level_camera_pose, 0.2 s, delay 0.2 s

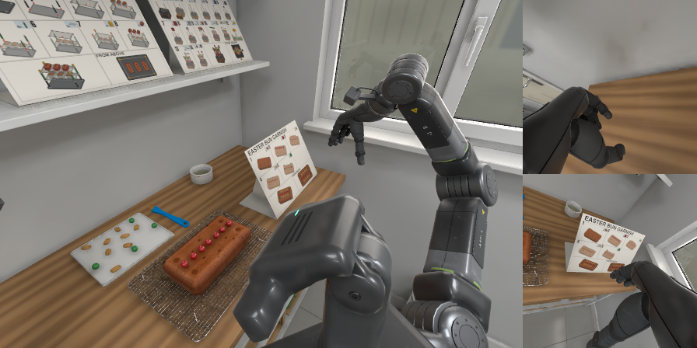R 221 288 594, 0 100 0, -36 0 93, 96, tips 15 -12 123, 21 106 124, 4 106 125, -13 107 122, -28 104 102. L -622 481 311, 0 100 0, 100 0 3, 28, tips 15 -17 124, 15 -77 126, 6 -44 74, -10 -40 66, -21 -39 60. Base. Camera 679, 0 52 86, 100 0 0
R555572398500600500464500593096t500500500i500500500m500500500r500500500l500500500 L345620328500600500600500503028t500500500i500500500m500500500r500500500l500500500 B500500500

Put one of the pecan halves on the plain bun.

R556572399500600500464500593096 L345620329500600500600500502029t500501500 B550443421
